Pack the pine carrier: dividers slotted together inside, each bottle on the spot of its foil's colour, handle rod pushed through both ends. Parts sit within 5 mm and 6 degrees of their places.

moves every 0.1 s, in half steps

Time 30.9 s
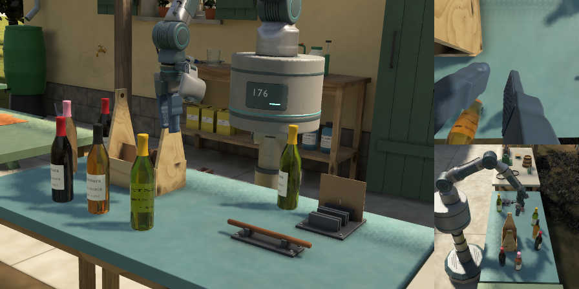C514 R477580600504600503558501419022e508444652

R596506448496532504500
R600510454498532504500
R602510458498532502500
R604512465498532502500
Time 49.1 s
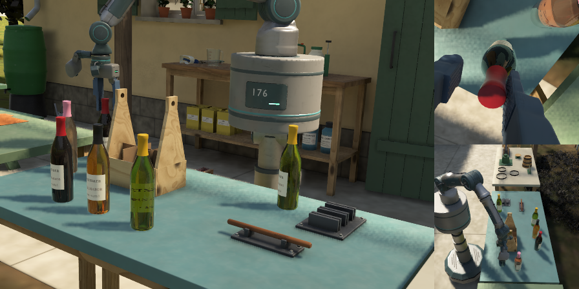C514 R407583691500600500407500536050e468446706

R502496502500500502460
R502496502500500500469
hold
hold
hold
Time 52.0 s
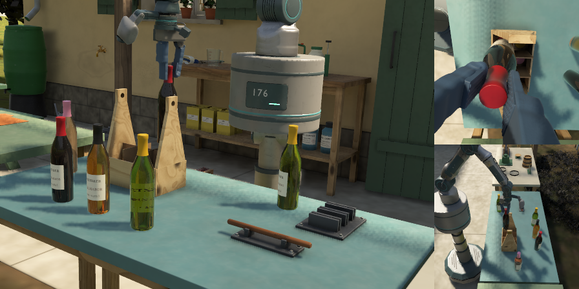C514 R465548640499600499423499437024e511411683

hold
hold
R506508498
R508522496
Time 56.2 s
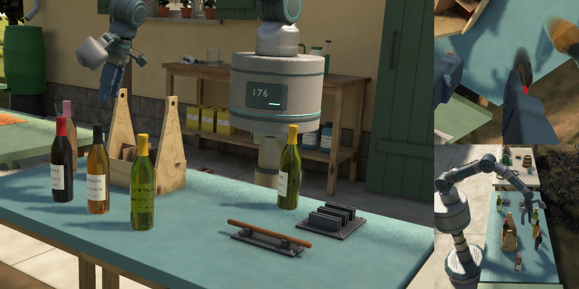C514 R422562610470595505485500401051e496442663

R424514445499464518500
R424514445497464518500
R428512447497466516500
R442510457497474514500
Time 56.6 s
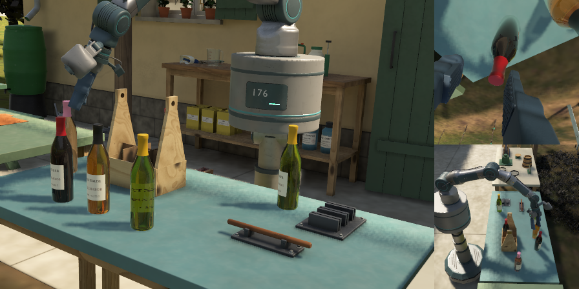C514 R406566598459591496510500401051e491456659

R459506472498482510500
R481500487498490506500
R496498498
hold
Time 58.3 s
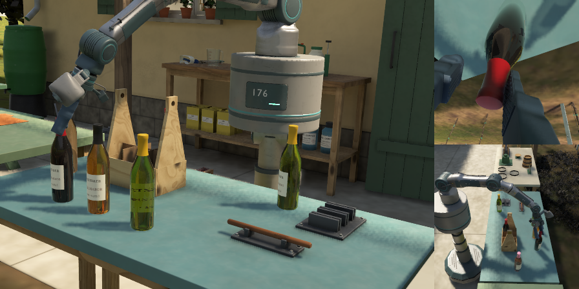C514 R396582597457590493516500401051e485476659

R504496502500500500460
R502496502500500500460
hold
R504496502498500500465
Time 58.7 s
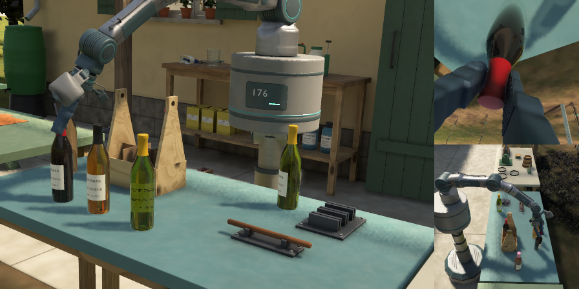C514 R396582597457590493516500401024e485476659

hold
hold
hold
hold
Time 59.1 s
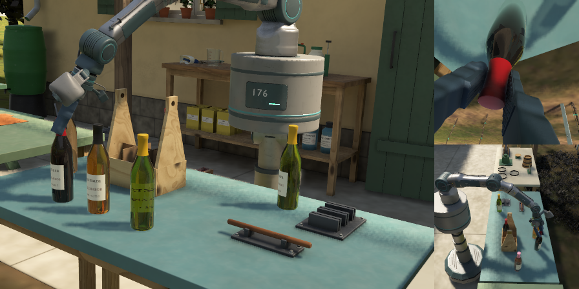C514 R396582598457590493516500401025e485476659

hold
R504478500500500500500
R502458500
R502442502500506502500
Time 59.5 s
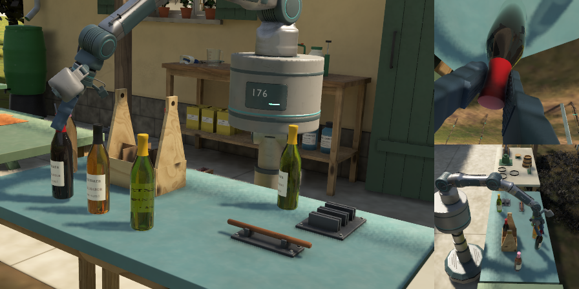C514 R396578597457590493516500401025e485474659

R506438510500514502500
R515434521500524500500
R521428529500530500500
R532430541500534500500
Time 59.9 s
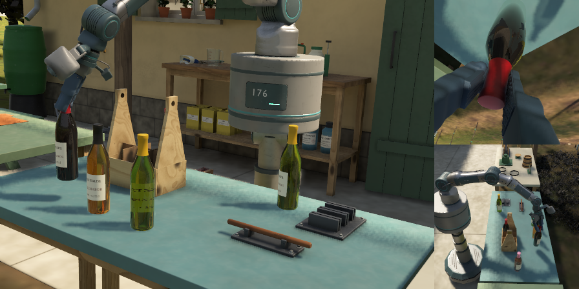C514 R399565602457590501497500400025e488463660

R540434552500536502500
R546440556500536502500
R549446558502536500500
R551452558502536498500
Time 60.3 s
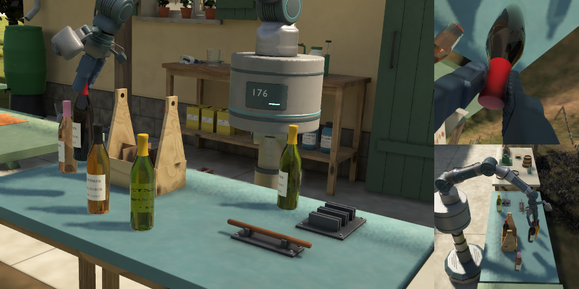C514 R408554614458590512470499405025e493447663

R551456560502536500500
R551462566500536500500
R551468570500536500500
R549476574502536500500
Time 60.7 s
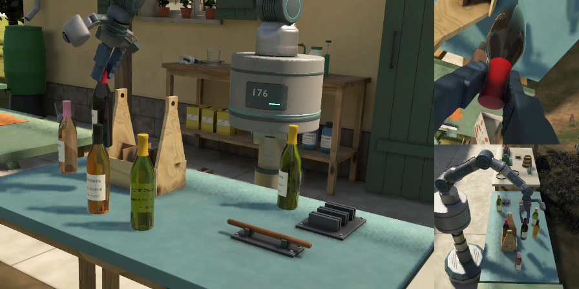C514 R419548628462590522446498416025e498435667

R547484574502536500500
R543494574502536498500
R539498570502532498500
R532500555502526500500
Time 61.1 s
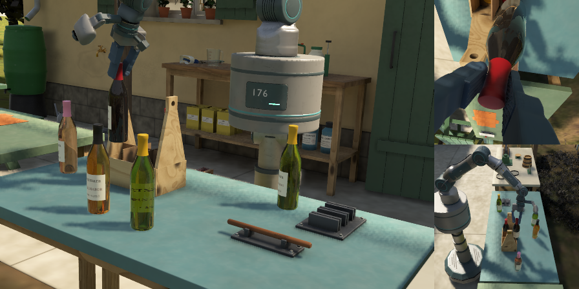C514 R427548643470590531427499432025e500428672

R522498539500518500500
R513496521500510498500
hold
hold
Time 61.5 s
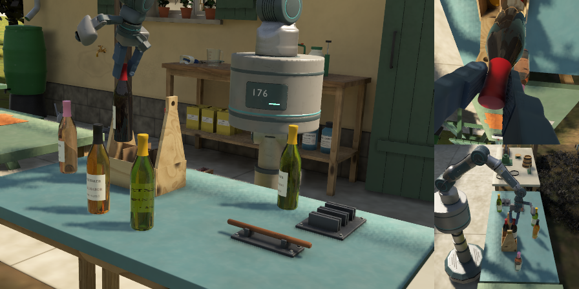C514 R429548646472590533422499437025e500427674

hold
R500506508
R495520512
R496528510
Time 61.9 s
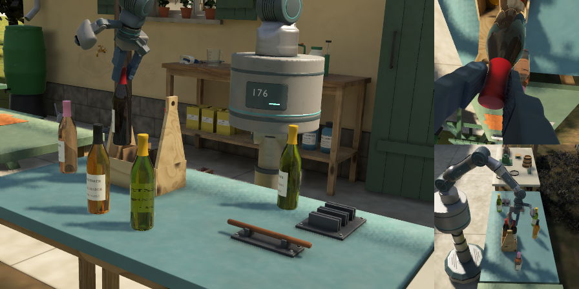C514 R428552648472590533423499437025e498428673

R500530504
R504542502
R504556500
R504568500
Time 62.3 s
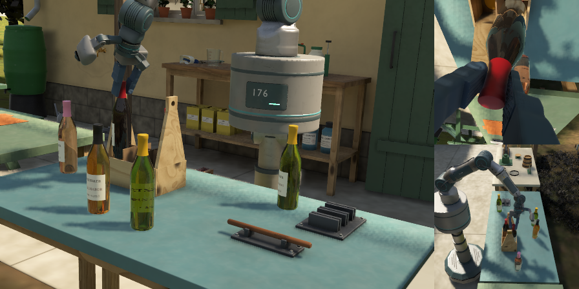C514 R427564647472590533423499437025e495434670

R504570500
R504564502
R504552500
R504532500
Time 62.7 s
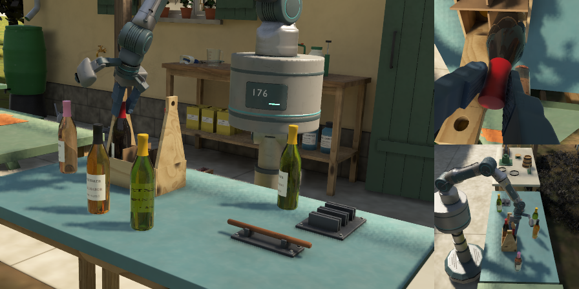C514 R427578647472590533423499437025e491445666

R504516500
R506504502
hold
hold
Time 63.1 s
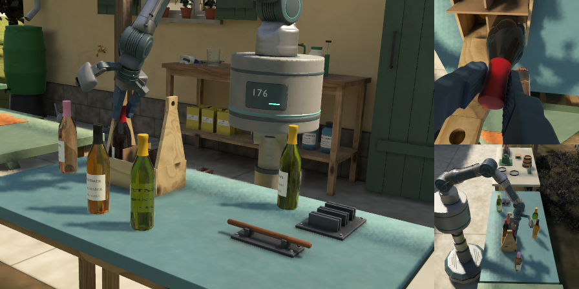C514 R428580647472590533423499437025e490447666

hold
R502498502500500500511
hold
hold
hold
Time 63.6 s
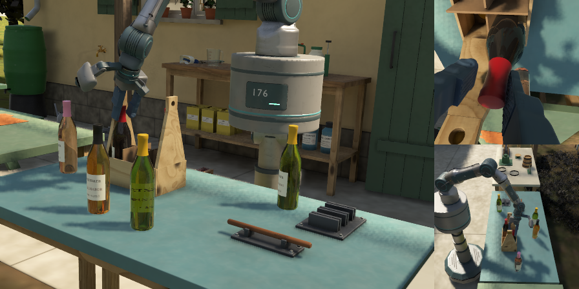C514 R427580647472590533423499437036e490447666

hold
hold
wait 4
R502478500
R500458500500500500516
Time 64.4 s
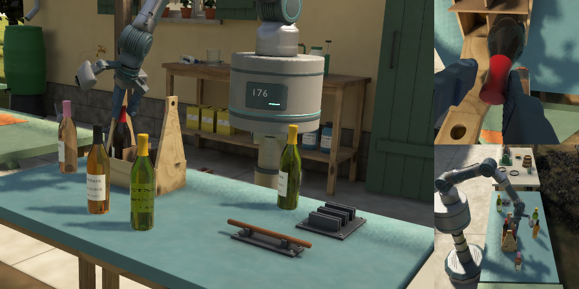C514 R427578647472590533423499437036e490446666

R504448498498496500500
R512448497498494498500
R525444489496492496500
R541440482494488496500
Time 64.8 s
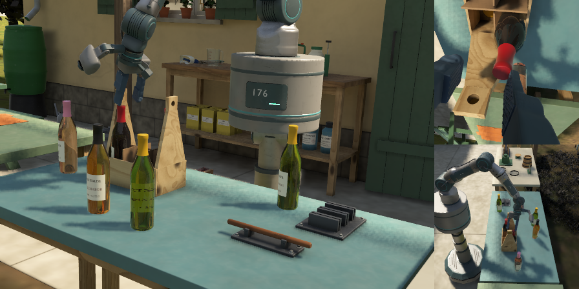C514 R431567645472591529426499433052e494437669

R561440473494486496500
R582442468494484494500
R592450462494482492500
R596460460494482492500
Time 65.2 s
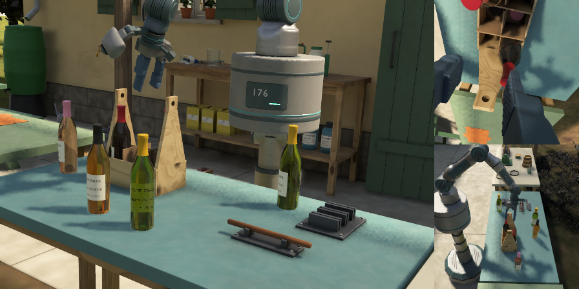C514 R448555638472594522435499424052e506424670

R598472458494484490500
R602478458492484490500
R602486458492484490500
R604492461494482490500
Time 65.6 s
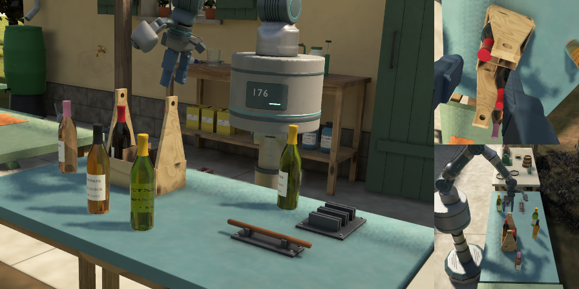C514 R469552628476596514446499416052e518417670

R604498459494482490500
R606502459494484490500
R606508461496484490500
R606512463496482490500
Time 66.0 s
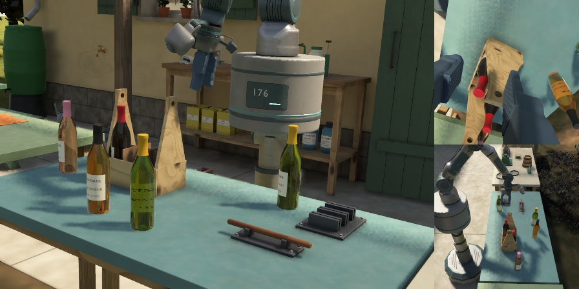C514 R489552620480598509455499410052e528414667

R606516463494482490500
R604518465495482488500
R604522465497482488500
R604524467497484488500
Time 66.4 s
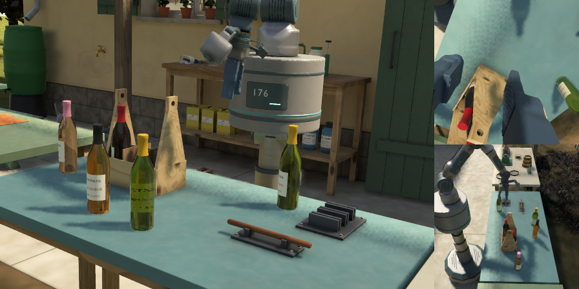C514 R514557611487599503470499405052e537415662

R604526467497484488500
R604524467496482490500
R603524469496482490500
R605524471499484488500
